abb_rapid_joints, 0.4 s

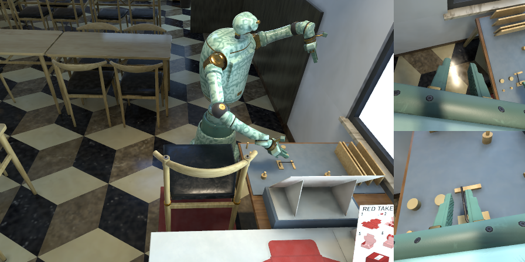R joints 60 44 -75 65 125 -26 128, 650 -256 833, 61 54 -58, 67 -74 2, 23. L joints 121 48 -83 108 127 -125 -63, 518 246 1225, 49 13 -86, 27 -96 1, 32. Torso joints 330. Base. Camera 916 -1532 1976, -45 62 -65, 78 62 5
T_ROB_R: MoveAbsJ [60.1,43.7,-75.0,64.6,125.0,-26.1,127.8], vmax, fine, tool0;
T_ROB_R: g_MoveTo 22.7;
T_ROB_L: MoveAbsJ [120.9,47.6,-83.0,107.7,126.7,-124.5,-63.4], vmax, fine, tool0;
T_ROB_L: g_MoveTo 32.2;
Set_torso [330.2];
Set_base [0.0,0.0,0.0];

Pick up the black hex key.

T_ROB_R: MoveAbsJ [58.1,42.3,-73.2,62.6,125.6,-25.7,125.0], vmax, fine, tool0;
Set_base [0.0,0.3,0.0];
